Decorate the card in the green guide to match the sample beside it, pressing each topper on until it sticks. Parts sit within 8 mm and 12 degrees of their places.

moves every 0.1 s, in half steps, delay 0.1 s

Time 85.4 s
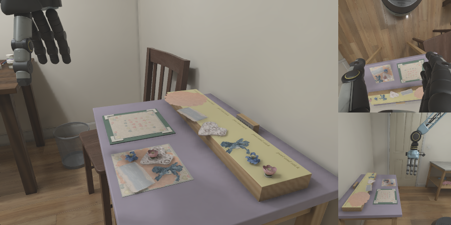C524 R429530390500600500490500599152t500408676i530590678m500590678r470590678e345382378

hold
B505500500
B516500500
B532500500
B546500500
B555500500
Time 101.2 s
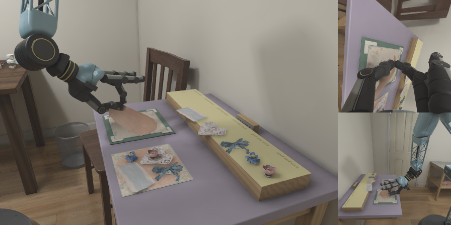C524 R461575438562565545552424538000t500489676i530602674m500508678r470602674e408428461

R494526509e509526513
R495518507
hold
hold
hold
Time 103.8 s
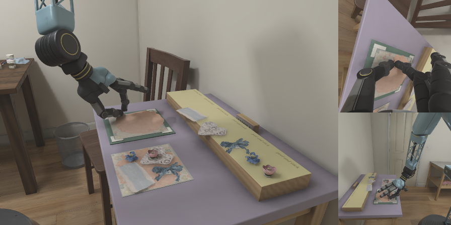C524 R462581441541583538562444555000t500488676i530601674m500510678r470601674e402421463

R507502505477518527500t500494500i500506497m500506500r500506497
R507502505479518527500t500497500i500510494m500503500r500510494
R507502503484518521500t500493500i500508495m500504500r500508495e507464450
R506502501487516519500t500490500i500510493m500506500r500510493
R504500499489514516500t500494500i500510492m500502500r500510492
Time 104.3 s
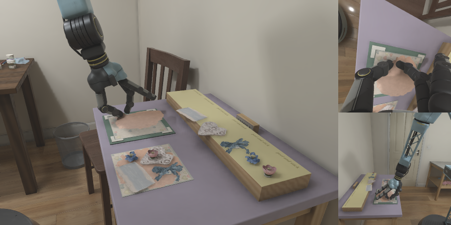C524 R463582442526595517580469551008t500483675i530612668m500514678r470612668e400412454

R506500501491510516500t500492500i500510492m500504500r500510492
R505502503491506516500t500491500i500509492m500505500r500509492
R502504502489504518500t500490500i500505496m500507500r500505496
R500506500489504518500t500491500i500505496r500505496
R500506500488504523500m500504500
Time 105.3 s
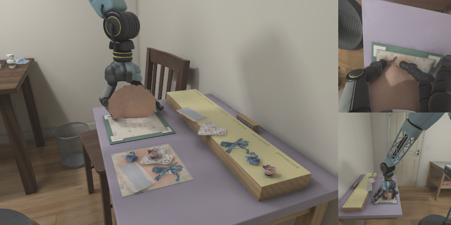C524 R464583442495600497588505547034t500466676i530622659m500524676r470622659e397426472

R489502494t500494500m500514503
R491502496498500502500t500494500i500504496m500514503r500504496e496506509
R493502497t500493500m500515502e496508509
R493504497t500493500m500515502e499506504
R491504498t500492500m500515502e500502502
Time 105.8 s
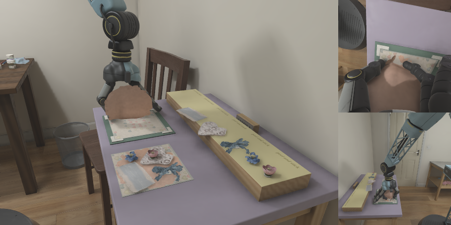C524 R462583440495600497588506547052t500460676i530622659m500535677r470622659e396426472

R493504497t500498500m500514502e502502502
R496508499t500501500e502506502
R498510500t500503500i500502498m500500501r500502498
R498514500t500506499i500499500m500492499r500499500
R498518500t500508499i500495504m500486498r500495504
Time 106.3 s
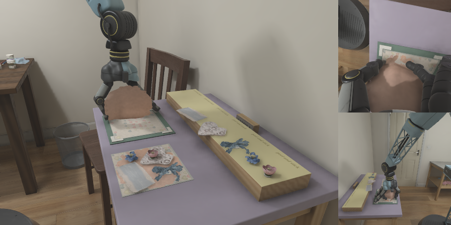C524 R461583440495600497588506547060t500457676i530621660m500540677r470621660e396425472

R496518501i500493506r500493506
R494518499t500506499i500494505m500488499r500494505
R496518499499500504500t500502500i500495503m500496501r500495503
Rt500499500i500497502m500500502r500497502
Ri500501499m500503503r500501499
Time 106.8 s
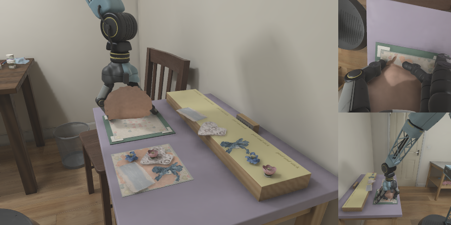C524 R462584440496600497588505546041t500465675i530609670m500530674r470609670e397426472

R493514497t500497501i500507495m500505504r500507495
Rt500497501i500509493m500506504r500509493
Rt500497501i500510492r500510492
R495518497i500510492m500506503r500510492
R496520499t500498500i500510492r500510492
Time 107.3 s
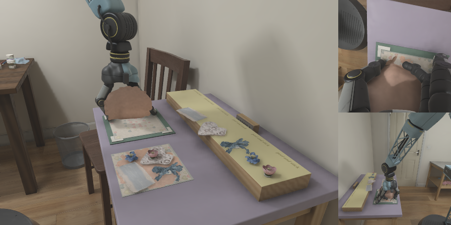C524 R462584440496600497588505546046t500462676i530611668m500531674r470611668e397426471

Ri500509492r500510492
R496520499i500508493m500506504
Ri500507494m500507504r500507494
Ri500507494
Rr500505496
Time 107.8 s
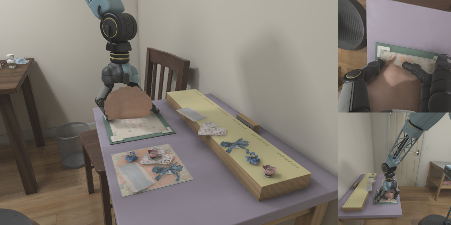C524 R462584440496600497588505546047t500460676i530616664m500531673r470618663e397426471

Ri500506495
R495514497
R495506497r500503497
R496498499
R498490498
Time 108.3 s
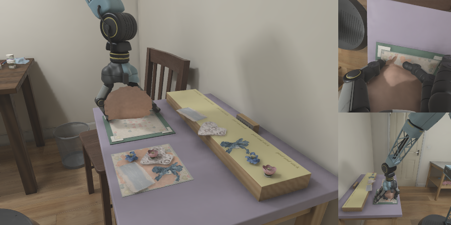C524 R461584440495600497588506547049t500460676i530622659m500532675r470621660e397425471

R506484487
R517478464e512496488
R526486446t500499500i500502498m500502501r500505496e524502479
R533502439e539510470
R523516453i500502498r500505496e536516475
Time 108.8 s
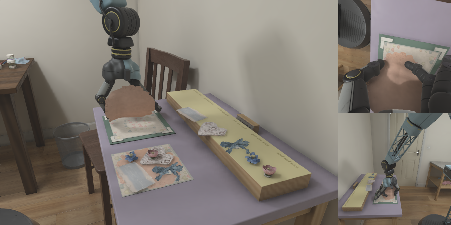C524 R465580432494600497588507547055t500460676i530623659m500538678r470621660e401425467

R512516475i500503497e522514488
R501514494e510510498
R500512502r500501499e505508503
R498514500i500504496r500502498
R498516500
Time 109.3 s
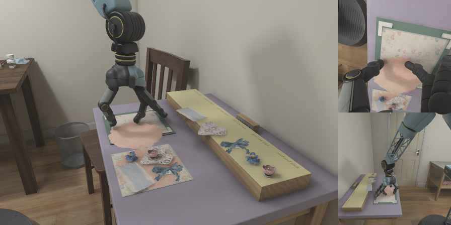C524 R468583427494600497588506547055t500460676i530622659m500537677r470623659e404427465

R496516501
R496516499
Rm500503502r500503497
Rm500504503
hold
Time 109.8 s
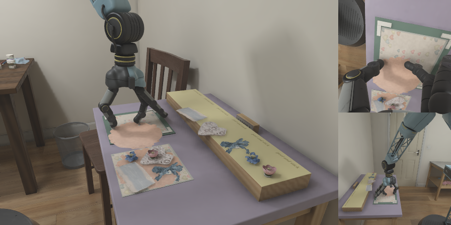C524 R468583427496600498588505547054t500460676i530622659m500537676r470623659e404426465

R496512499m500505503
R496508499
R496504499m500505503
R498502500m500505503
Rm500505503
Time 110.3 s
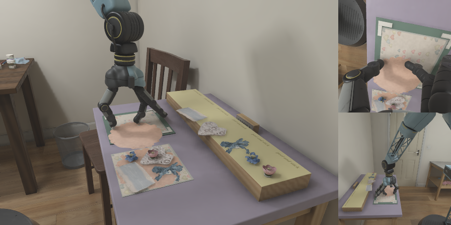C524 R467583427495600497588506547055t500460676i530622659m500538678r470622659e404426465

hold
R498506502
R499506504
R498506509m500506501
R498506511
R498506511
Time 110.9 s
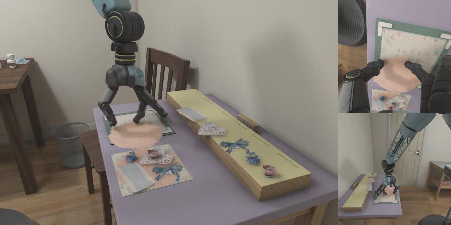C524 R467582428495600497588506546055t500460676i530622659m500538679r470622659e403426466

hold
hold
Rm500505500
hold
Rm500503500
R498506500
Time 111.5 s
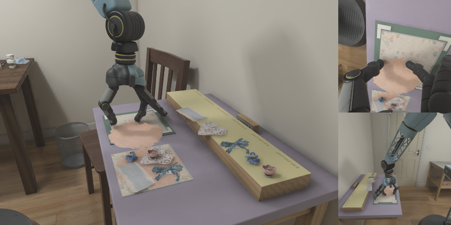C524 R467583429495600497588506546059t500460676i530622659m500541678r470622659e403426466

hold
Rm500501501
R498502500m500500501
R498498500
R498492500m500499500
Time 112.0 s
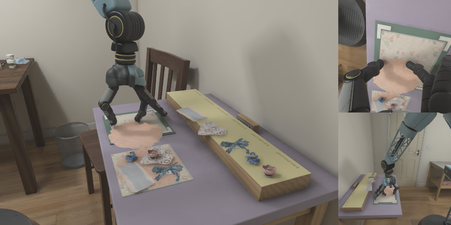C524 R467582429494600497588506546059t500460676i530622659m500542679r470622659e403426466

R500488500m500498500
R497480493496500503500m500497499
R488472480493500505500
R477470466489500508500e481500520
R468474451484500511500
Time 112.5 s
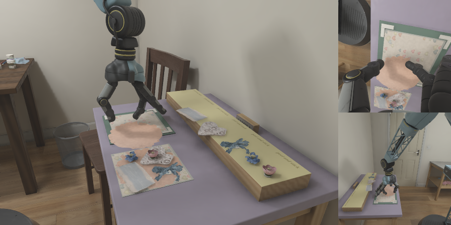C524 R466577426492599493588510546056t500460676i530622659m500539678r470622659e400425468

R462482440480498514500
R459490435481498516500
R462498440482498514500
R471506455486498511500e503532524
R483512473489498508500e504532522
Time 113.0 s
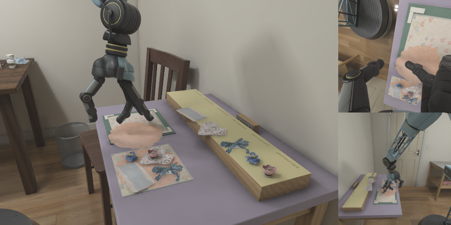C524 R456574411481596478585527545056t500459676i530622659m500539678r470622659e399429473

R491514487
R497512496
R500508500
R500506502
R500504500
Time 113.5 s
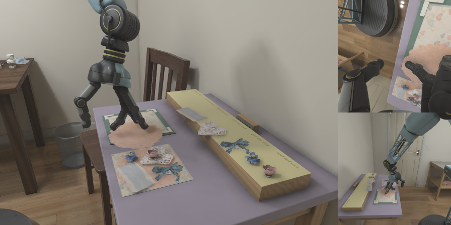C524 R454577408478594475584531544056t500459676i530622659m500539678r470622659e400433474

hold
hold
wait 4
R500502500
R500504500
hold
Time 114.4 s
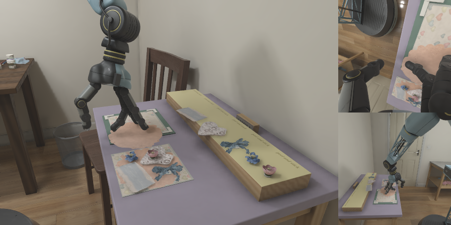C524 R454578408478594475584531544056t500459676i530622659m500539678r470622659e400433474

R500502500
hold
hold
R500500502i500503498
R499500504i500503497
R500500508
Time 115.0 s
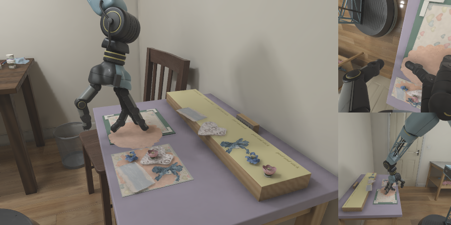C524 R454578409479594475584531544056t500459676i530624658m500539678r470622659e400433474

R500500510i500501499
R500500508
hold
hold
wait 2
R497496494
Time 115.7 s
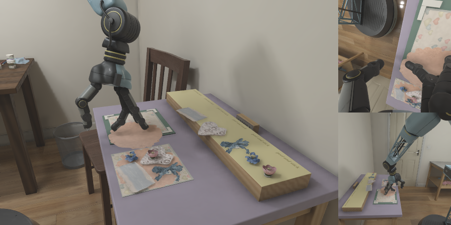C524 R454578410478594475584531544056t500459676i530625657m500539678r470622659e399433475

R494496491
R491496483
R490500482
R493502487
R497506494
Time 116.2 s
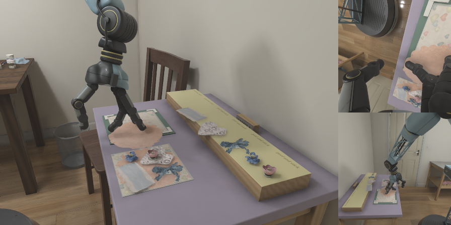C524 R452578407479594475584531544056t500459676i530625657m500539678r470622659e400431473

R500506500
R500506500
hold
hold
hold
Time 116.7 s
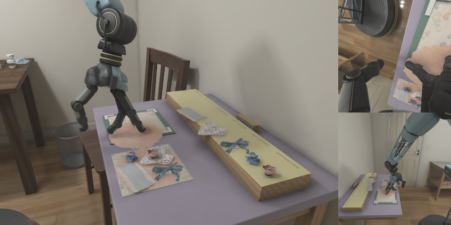C524 R452579407479595475584530544056t500459676i530625657m500539678r470622659e400432473

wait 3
R499502504
R500502508
R498500511
R498500511e492508514
R498500511
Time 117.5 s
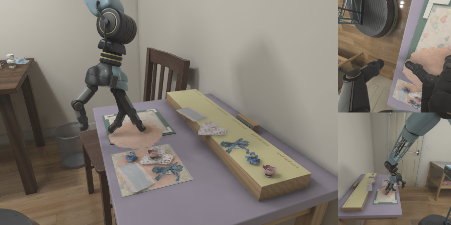C524 R452579409479595475584530544056t500459676i530625657m500539678r470622659e399432474

R500502508
hold
hold
R500500500
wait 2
R500502498
R499502496
